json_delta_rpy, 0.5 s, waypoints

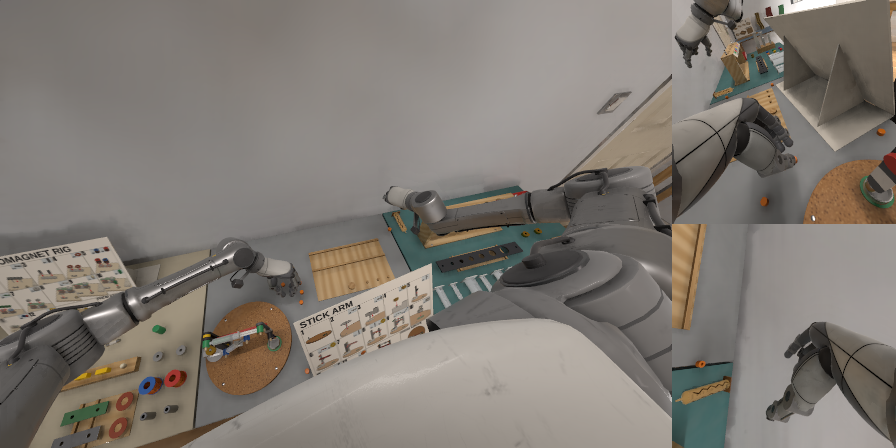R 584 -510 210, 40 -58 -71, 82 57 0, 55, tips 10 1 134, 16 99 136, 6 47 80, -11 43 71. L 445 3 121, -31 5 -95, 14 99 0, 11, tips 16 -37 134, 25 -64 135, 7 -64 135, -11 -65 131. Base. Head -24 52. Camera 124 -33 856, 56 -25 -79, -41 -91 0

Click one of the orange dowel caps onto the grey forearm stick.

{"right": {"position": {"x": 7.1, "y": -2.5, "z": -118.4}, "rotation": {"roll": -0.1, "pitch": -0.2, "yaw": 2.1}, "grip": 0.27, "thumb": {"thumb_x": 3.5, "thumb_y": 19.1, "thumb_z": -0.1}, "index": {"index_x": 0.0, "index_y": -21.3, "index_z": 0.0}, "middle": {"middle_x": 0.0, "middle_y": 0.0, "middle_z": -0.1}, "ring": {"ring_x": 0.0, "ring_y": 0.0, "ring_z": 0.1}}, "left": {"position": {"x": 0.0, "y": 0.1, "z": -0.1}, "grip": 0.11, "thumb": {"thumb_x": 0.4, "thumb_y": 0.1, "thumb_z": 0.1}, "index": {"index_x": 0.0, "index_y": -0.1, "index_z": 0.0}, "middle": {"middle_x": 0.3, "middle_y": -0.1, "middle_z": -0.3}, "ring": {"ring_x": 0.0, "ring_y": -0.4, "ring_z": 0.0}}, "base": {"forward": 0.1, "left": -0.2, "turn_left": 0.0}}
